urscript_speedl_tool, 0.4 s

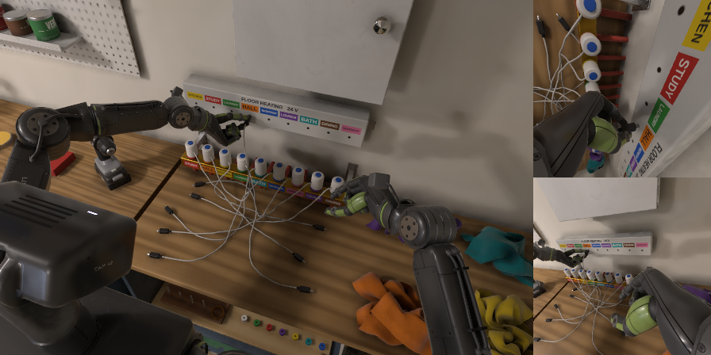R 147 564 475, -68 69 25, 33 -2 94, 15, tips 15 26 124, 15 68 126, 6 43 75, -10 40 66, -22 39 60. L -56 631 841, 90 2 44, 7 -99 -9, 0, tips 16 -36 123, 16 -58 125, 6 -45 62, -10 -43 56, -22 -42 51. Base. Camera 875, 1 72 70, 100 -1 0

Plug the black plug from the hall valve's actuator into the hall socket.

speedl(in_tool([0.000, 0.000, 0.000, 0.00, 0.00, 0.00]), a=5) # right
rq_move(214) # right
set_thumb([0.000, 0.000, 0.000]) # right
set_index([0.000, 0.000, 0.000]) # right
set_middle([0.000, 0.000, 0.000]) # right
set_ring([0.000, 0.000, 0.000]) # right
set_little([0.000, 0.000, 0.000]) # right
speedl(in_tool([0.003, 0.003, 0.002, 0.00, 0.00, 0.00]), a=5) # left
rq_move(255) # left
set_thumb([0.000, 0.000, 0.000]) # left
set_index([0.000, 0.000, 0.000]) # left
set_middle([0.000, 0.000, 0.000]) # left
set_ring([0.000, 0.000, 0.000]) # left
set_little([0.000, 0.000, 0.000]) # left
set_base([0.000, 0.000, 0.000])
